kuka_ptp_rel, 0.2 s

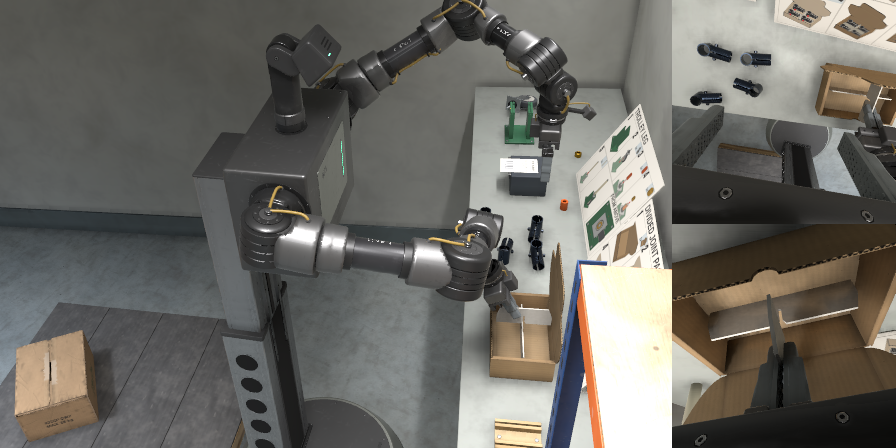R joints 79 -3 -107 86 -70 -39 -6, 550 25 112, 50 4 -87, -8 100 0, 2. L joints 124 24 -126 85 -72 33 146, 587 265 386, 0 0 -100, 0 -100 0, 110. Torso joints 893. Base. Camera 529 -1276 1394, -24 75 -62, 97 24 -7

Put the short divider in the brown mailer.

R: PTP_REL {A1 -2.00, A2 0.42, A3 -1.54, A4 -1.87, A5 3.55, A6 -1.13, A7 -2.94}
R: GRIP(0.4)
L: PTP_REL {A1 0.00, A2 -0.21, A3 0.05, A4 -0.06, A5 -0.05, A6 0.04, A7 0.13}
